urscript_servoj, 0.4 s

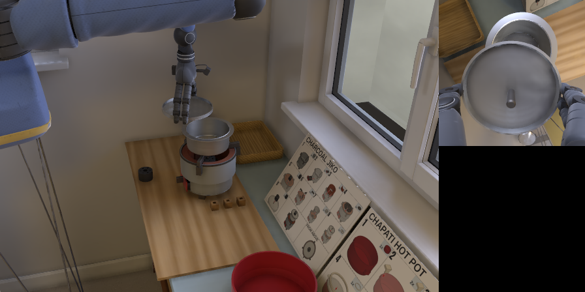R joints 96 22 -108 109 -73 -1 -51, 673 -6 1092, 1 1 -100, -68 -74 -1, 152, tips 0 -102 170, 15 99 173, -15 99 173. Torso joints 927. Camera -97 -1410 1847, 47 73 -50, 84 -54 1
servoj([1.6735, 0.3777, -1.8866, 1.9058, -1.2740, -0.0110, -0.8861])
rq_move(0)
set_thumb([0.000, -0.102, 0.170])
set_index([0.015, 0.099, 0.173])
set_middle([-0.015, 0.099, 0.173])
set_torso([0.927])

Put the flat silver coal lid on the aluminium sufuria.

servoj([1.7143, 0.3984, -2.0096, 1.9073, -1.1687, 0.0023, -0.9500])
set_thumb([0.000, -0.076, 0.180])
set_index([0.015, 0.076, 0.181])
set_middle([-0.015, 0.077, 0.181])
set_torso([0.926])
